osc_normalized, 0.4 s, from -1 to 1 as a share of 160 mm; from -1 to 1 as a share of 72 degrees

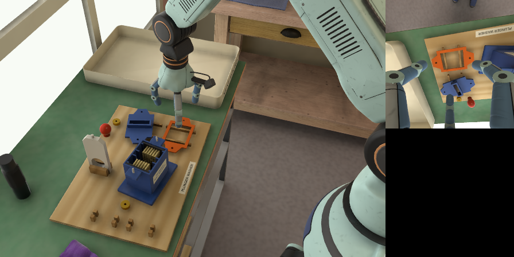R 495 -42 115, 1 -2 -100, 29 96 -1, 98, tips 0 -57 146, 49 29 147, -49 29 147. Base. Camera 4 525 814, 42 -55 -72, -79 -62 1

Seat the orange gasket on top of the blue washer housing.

[0.024, -0.096, -0.229, 0.015, 0.003, 0.445, -0.38, 0.000, 0.000, 0.000, 0.000, 0.000, 0.000, 0.000, 0.000, 0.000, 0.000, 0.000, 0.000]
